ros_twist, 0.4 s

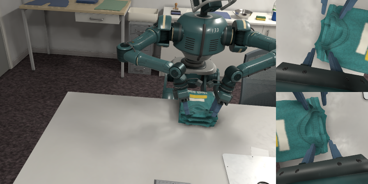R 473 -71 801, 9 30 -95, 99 5 11, 43. L 473 56 802, 11 -28 -95, -99 -3 -11, 43. Base. Camera 1613 -212 1559, -86 -7 -51, -11 99 3

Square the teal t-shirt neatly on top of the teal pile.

right_twist: {linear: {x: 0.005, y: 0.001, z: -0.001}, angular: {x: 0.00, y: 0.00, z: 0.00}}
right_gripper: {position: 0.043}
left_twist: {linear: {x: 0.004, y: -0.001, z: -0.002}, angular: {x: 0.00, y: 0.00, z: 0.00}}
left_gripper: {position: 0.043}
cmd_vel: {linear: {x: 0.000, y: 0.000}, angular: {z: 0.000}}
